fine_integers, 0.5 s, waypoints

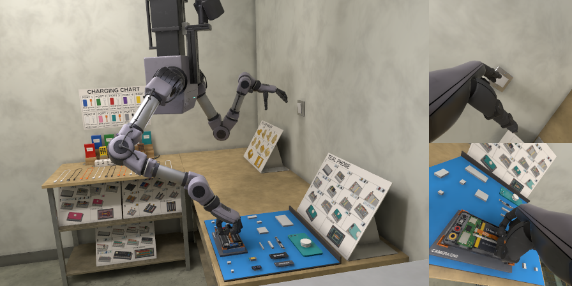R 306 -440 50, 0 0 -100, 99 15 0, 0, tips 15 36 109, 22 55 110, 5 43 74, -11 40 66, -27 37 59. L 480 345 444, 35 24 -91, -93 1 -35, 96, tips 15 12 123, 26 -105 124, 5 -106 125, -16 -106 122, -40 -102 103. Base. Camera 474 -1578 665, -18 96 -22, 98 17 -5
30600,-43988,4983,-20526,-23763,-16,0,1515,3640,10855,2162,5539,10952,500,4347,7434,-1131,4010,6583,-2701,3743,5939,48012,34486,44426,-19483,18874,-1180,9600,1501,1200,12308,2592,-10545,12443,500,-10622,12529,-1612,-10634,12168,-3973,-10203,10318,0,0,0

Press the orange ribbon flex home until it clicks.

30705,-44052,5021,-20581,-23725,-22,0,1555,4048,10734,2124,4854,10882,500,4348,7340,-1149,4000,6531,-2704,3749,5924,48009,34531,44435,-19482,18873,-1174,9600,1500,1194,12310,2592,-10540,12445,500,-10616,12531,-1612,-10633,12168,-3972,-10201,10319,-5,11,0
